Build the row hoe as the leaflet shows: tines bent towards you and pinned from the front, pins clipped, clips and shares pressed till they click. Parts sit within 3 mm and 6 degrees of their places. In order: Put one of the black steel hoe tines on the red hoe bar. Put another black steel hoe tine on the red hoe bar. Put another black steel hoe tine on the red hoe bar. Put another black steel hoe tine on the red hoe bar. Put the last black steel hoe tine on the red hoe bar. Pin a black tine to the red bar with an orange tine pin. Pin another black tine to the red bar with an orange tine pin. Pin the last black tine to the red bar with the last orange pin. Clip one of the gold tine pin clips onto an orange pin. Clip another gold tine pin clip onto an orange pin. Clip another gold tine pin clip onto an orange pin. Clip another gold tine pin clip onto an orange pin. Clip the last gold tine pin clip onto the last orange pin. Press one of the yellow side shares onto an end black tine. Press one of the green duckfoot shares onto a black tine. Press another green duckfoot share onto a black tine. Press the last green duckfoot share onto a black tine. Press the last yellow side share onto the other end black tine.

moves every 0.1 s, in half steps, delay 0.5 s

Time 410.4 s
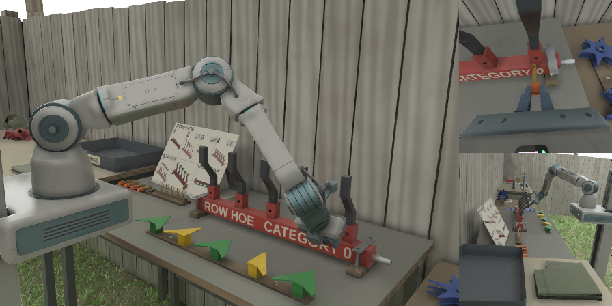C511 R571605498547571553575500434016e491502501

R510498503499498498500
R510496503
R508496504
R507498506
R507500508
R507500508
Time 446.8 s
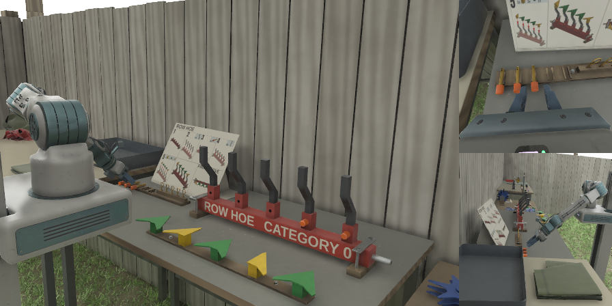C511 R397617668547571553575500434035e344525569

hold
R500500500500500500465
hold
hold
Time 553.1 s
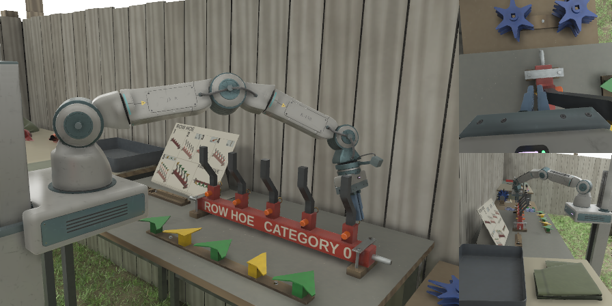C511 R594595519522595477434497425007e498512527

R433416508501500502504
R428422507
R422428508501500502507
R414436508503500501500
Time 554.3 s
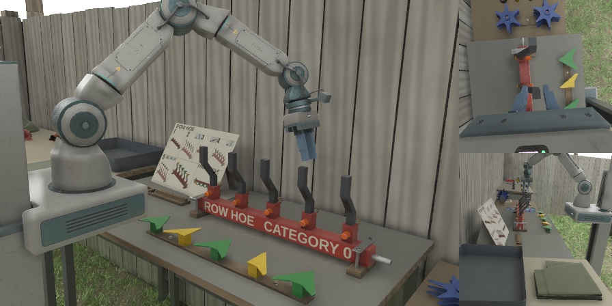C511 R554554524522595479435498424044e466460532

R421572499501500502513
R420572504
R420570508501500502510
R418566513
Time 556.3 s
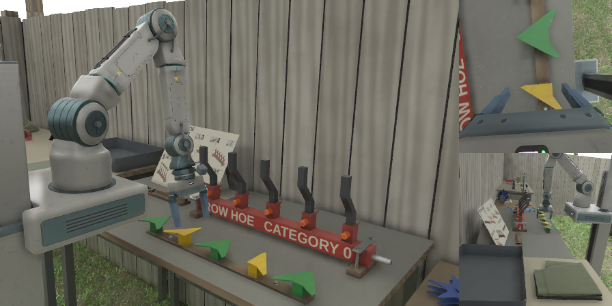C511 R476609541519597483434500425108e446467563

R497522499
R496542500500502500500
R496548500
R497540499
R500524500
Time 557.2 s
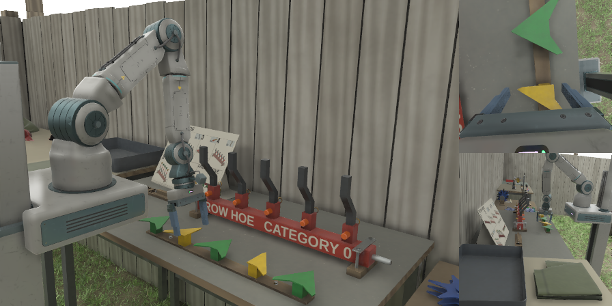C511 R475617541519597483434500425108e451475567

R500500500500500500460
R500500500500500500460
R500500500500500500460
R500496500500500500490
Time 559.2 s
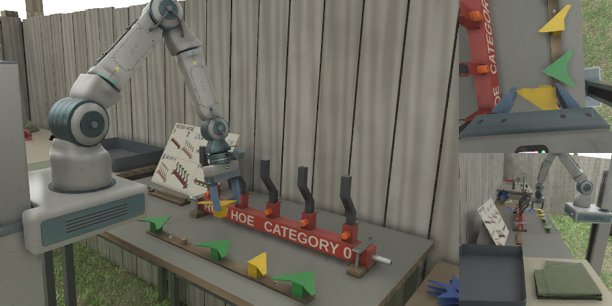C511 R504594537519597484434500425079e453459548

R576450451
R577450450
R580450451
R578450452
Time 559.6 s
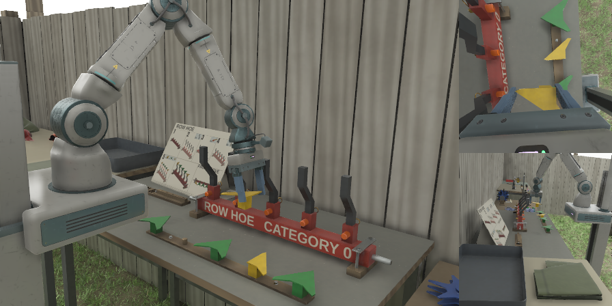C511 R522583526519597484434501425079e459456536

R579450454
R581450455
R582450457
R581452459
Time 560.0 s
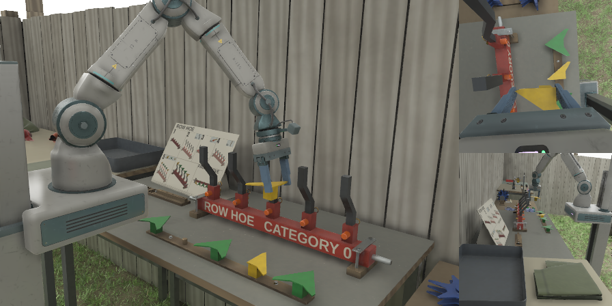C511 R538572515520597484434501425079e463455526

R581456470
R575466483
R556480503
R536492517
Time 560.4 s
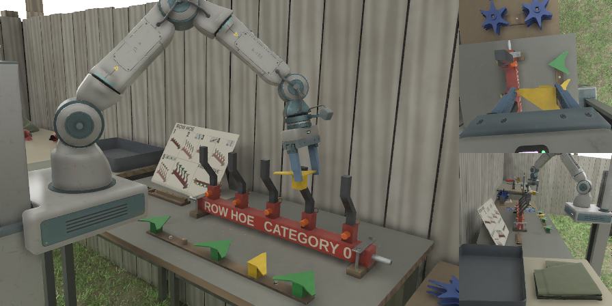C511 R556561505520597484434501425079e470458519

R519498516
R510500509502500499500
hold
R500498500
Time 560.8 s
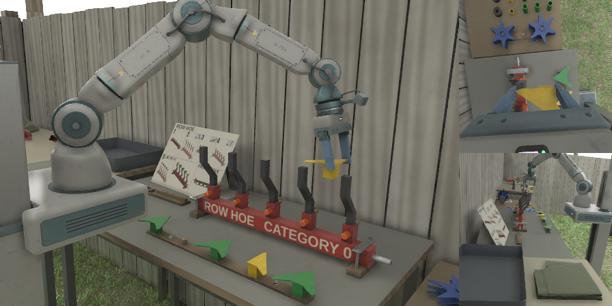C511 R573552498520597484434501425079e479466515

hold
hold
hold
R507498512498498501500
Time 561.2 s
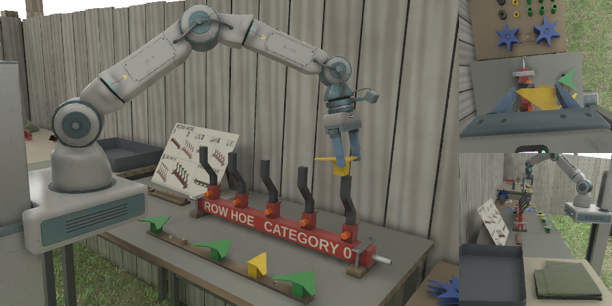C511 R578551501520597484434502425079e482471515

R515498524498496501500
R520498531498494501500
R519500529500494500500
R517506522499496498500
R509512514499496498500
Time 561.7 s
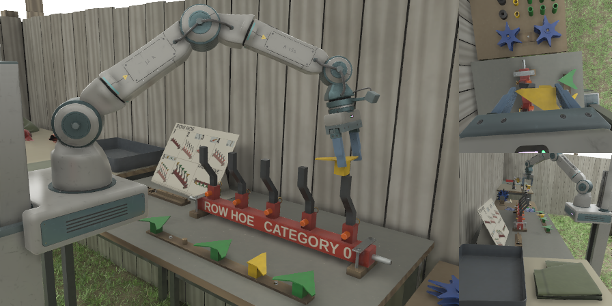C511 R579551501520597485434502425079e482471515

R505508507500498500500
hold
hold
hold
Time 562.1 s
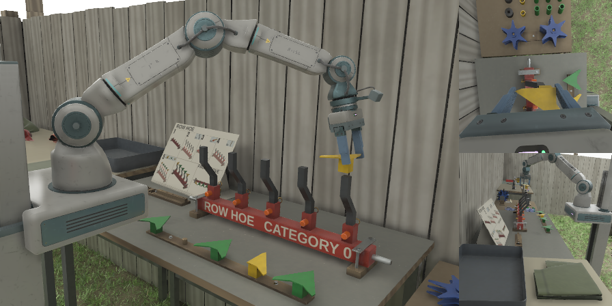C511 R583551507521597485437501422079e485474517

hold
R500502500
R500508500
R500510500
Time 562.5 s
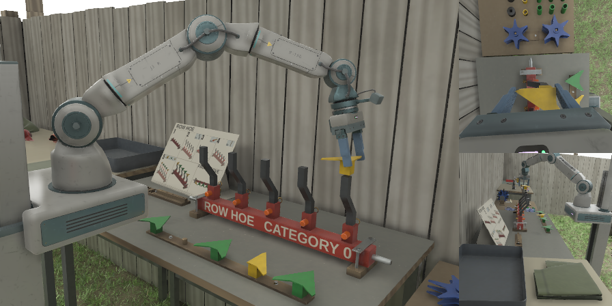C511 R584552509521597485438501422079e486476518

R498510501
R498510501
R498510501
R500510500
R500512500
R500510500
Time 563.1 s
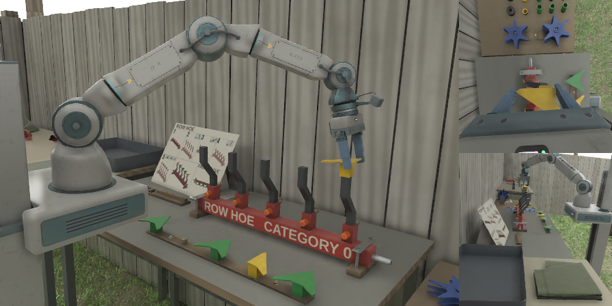C511 R584554508521597485438501422079e486477518

R498510501
R498510501
R498510501
R500510500
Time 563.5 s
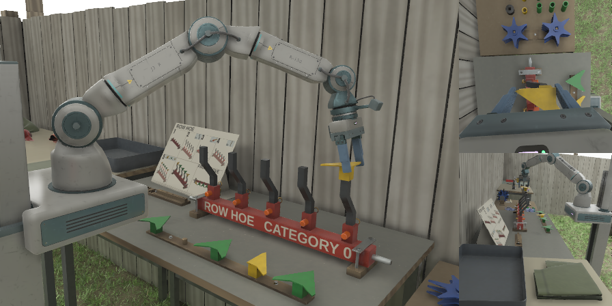C511 R584556508521597484438501422079e486477518

R500510500
R500510500
R500510500
R500510500
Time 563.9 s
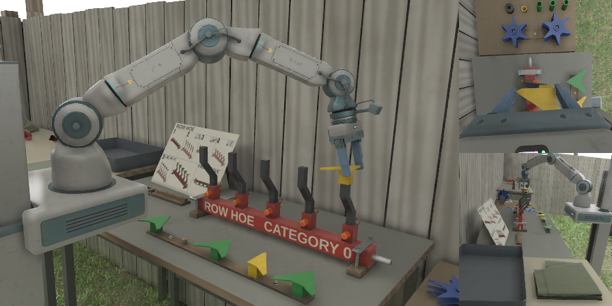C511 R584559508521597485438501422079e487478518

R498510501
R498510501
R498512501
R500516500
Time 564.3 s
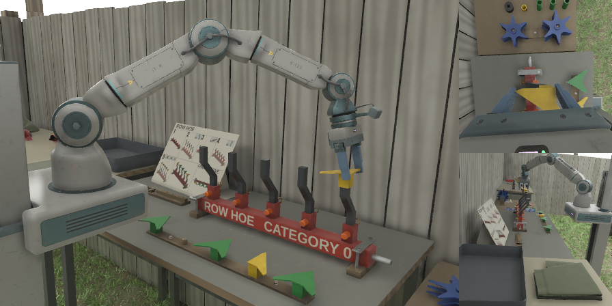C511 R584561508521597485438501422079e487479518

R500520500
R498526501
R503502501
R501500502
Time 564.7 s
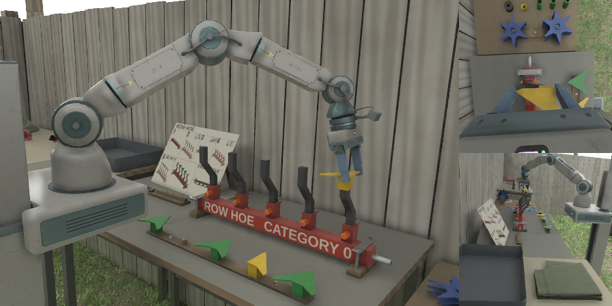C511 R584563508522596485438501422079e488479519

R500502500
hold
hold
hold
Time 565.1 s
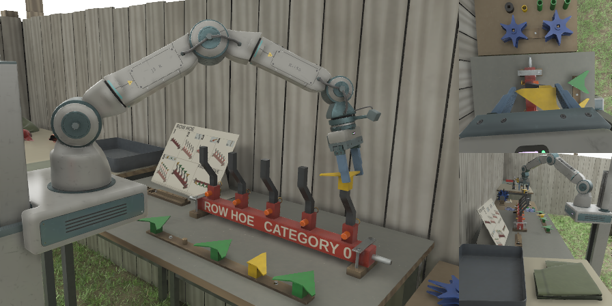C511 R584563508523596485438502422079e488479519

R498498501
R498496501
hold
hold
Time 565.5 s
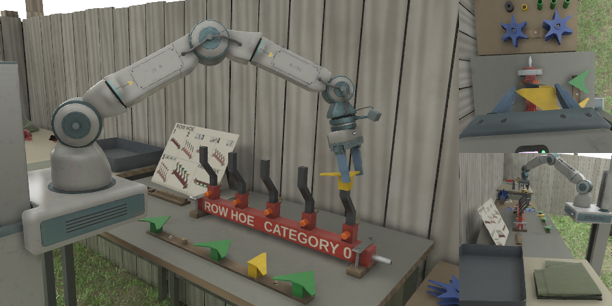C511 R584563508522596485438502422079e488479519

R497496499
hold
R497496499500500500521
hold
hold
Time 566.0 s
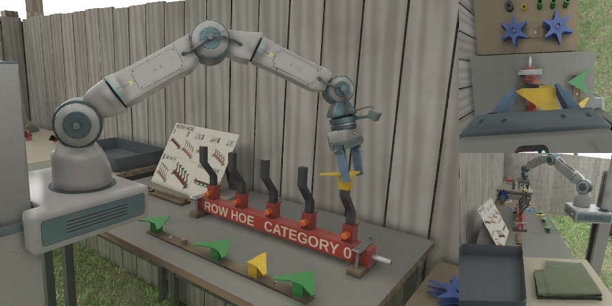C511 R584563509522596485438502422079e487479519

hold
R500498500
R500480500
R497460497
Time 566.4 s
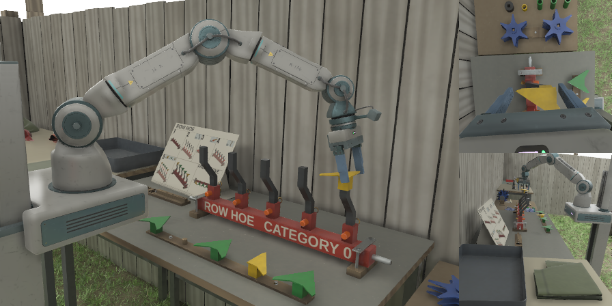C511 R584562508522596485438502422100e487479519

R483448483
R467448463498502501500
R446464441
R432484427501502502504
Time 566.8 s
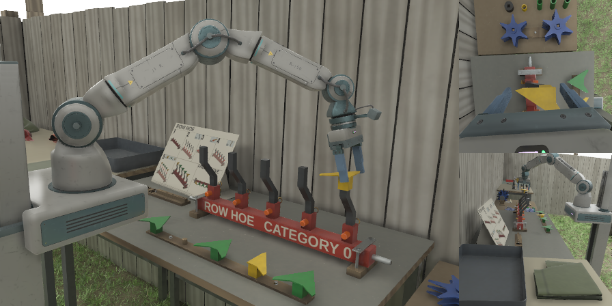C511 R583561508522596485438502422100e487479519

R426502421501502502500
R425518423
R430540432498504501500
R437560440498504501503
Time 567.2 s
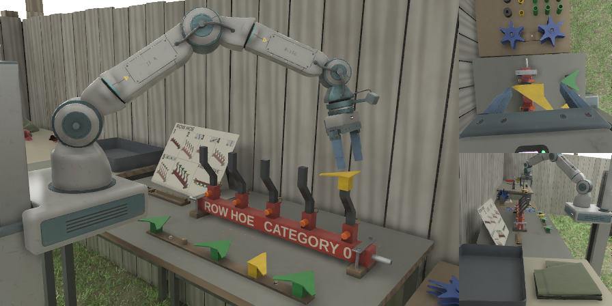C511 R579551503521596484437501422100e483472517

R451580454
R463594469
R473604480501502502500
R480606486
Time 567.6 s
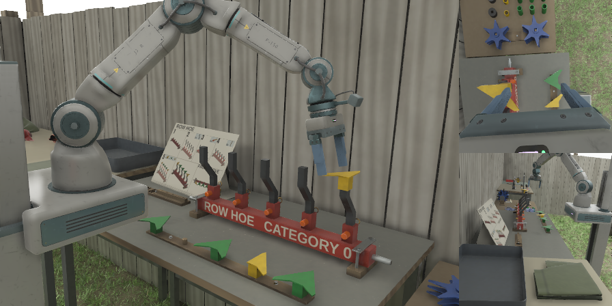C511 R563553486521597484436501423104e473460511

R485608493
R489608498
R493602498498502501500
R496592500
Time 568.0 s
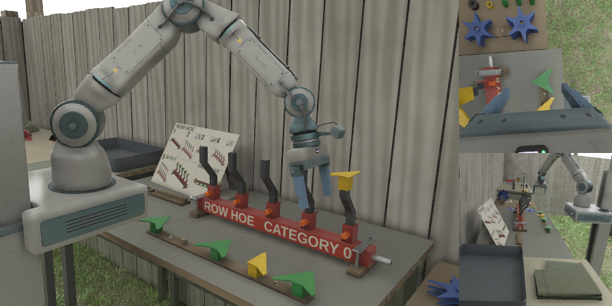C511 R553571477520597483435500424107e474460507

R496570501
R498546501
R500524500
R500512500
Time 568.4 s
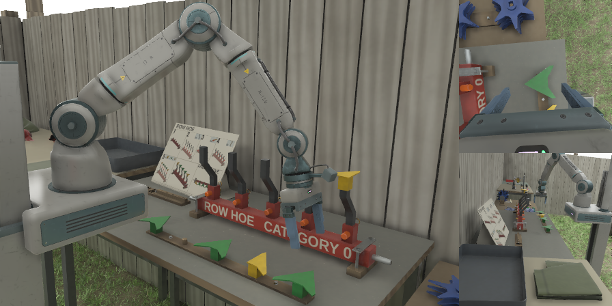C511 R550595475519597483434500425107e483471505

hold
R500502500
hold
hold
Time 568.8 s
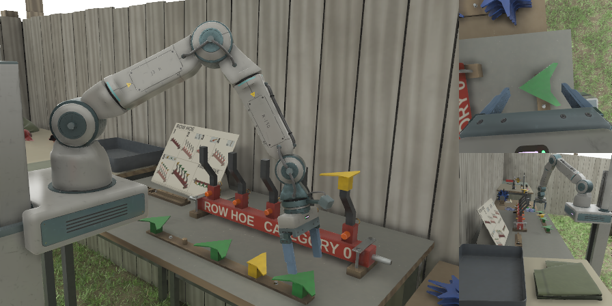C511 R550609475519597482434499425107e490481505

hold
R502520499502502499500
R503540497502504499500
R503546497
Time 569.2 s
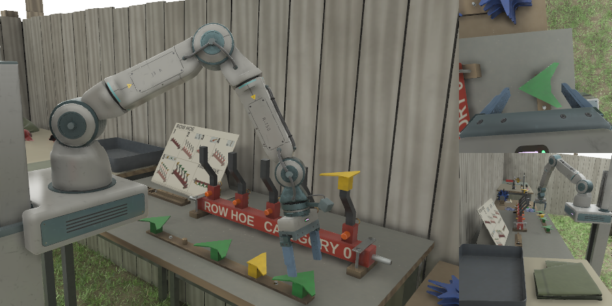C511 R550610475519597482434499425107e491482505

R502540499
R500524500
R500508500
hold
hold
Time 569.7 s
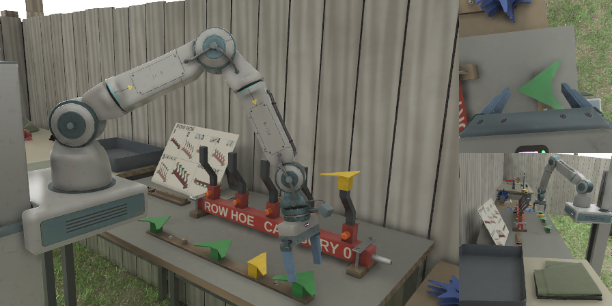C511 R550614475519597483433500426107e493486504

R500500500500500500460
R500500500500500500460
R498500501500500500460
R498500501500500500490
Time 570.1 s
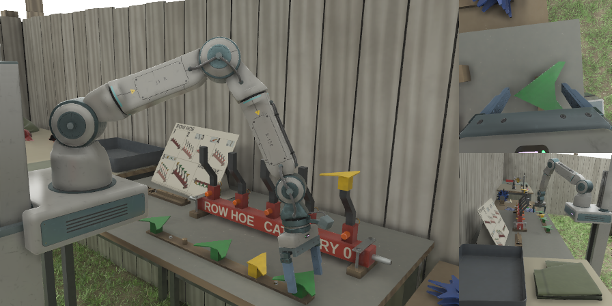C511 R551620475519597483433500426107e495490503

R500488500500500500490
R500468500500500500490
R500442504
R500420511
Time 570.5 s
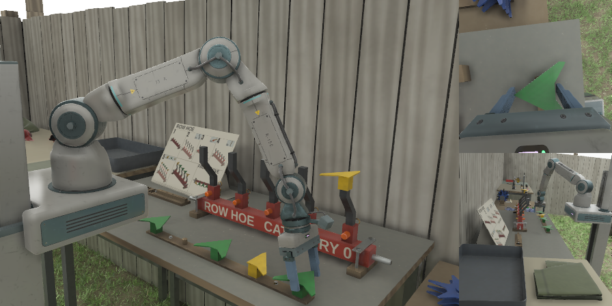C511 R551620475519597483433500426084e495490503

R499408526
R497408544
R496410559
R496412565500498500500
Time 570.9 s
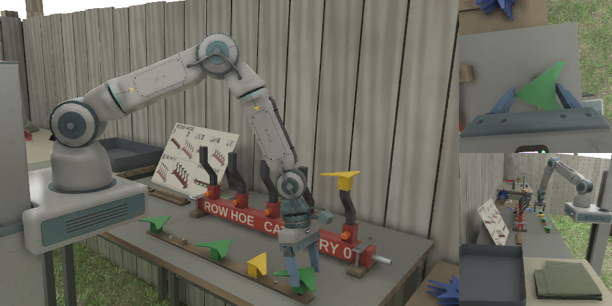C511 R550616475519597483433500426084e494488503

R495414566
R494414564
R496414565e449454529
R496414565499498498500e450458525
